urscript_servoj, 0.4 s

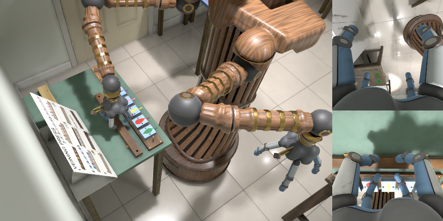R joints 24 97 -111 109 89 -68 -148, 591 -14 60, 0 0 -100, -62 -78 0, 69, tips 0 -45 179, 44 0 179, 0 44 179, -44 0 179. L joints 15 107 73 133 -114 -91 -17, 148 627 345, 0 0 -100, 68 -74 0, 195, tips 0 110 179, 110 0 179, 0 -110 179, -110 0 179. Torso joints 288. Camera 831 803 1383, -31 -47 -83, -88 48 6
servoj([0.4263, 1.6856, -1.9413, 1.9014, 1.5615, -1.1812, -2.5845]) # right
rq_move(165) # right
set_thumb([0.000, -0.045, 0.179]) # right
set_index([0.044, 0.000, 0.179]) # right
set_middle([0.000, 0.044, 0.179]) # right
set_ring([-0.044, 0.000, 0.179]) # right
servoj([0.2535, 1.8696, 1.2705, 2.3155, -1.9883, -1.5819, -0.3007]) # left
rq_move(0) # left
set_thumb([0.000, 0.110, 0.179]) # left
set_index([0.110, 0.000, 0.179]) # left
set_middle([0.000, -0.110, 0.179]) # left
set_ring([-0.110, 0.000, 0.179]) # left
set_torso([0.288])

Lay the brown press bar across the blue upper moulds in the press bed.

servoj([0.4106, 1.6542, -1.9816, 1.8812, 1.5241, -1.1518, -2.5768]) # right
set_thumb([0.000, -0.044, 0.179]) # right
set_index([0.044, 0.000, 0.178]) # right
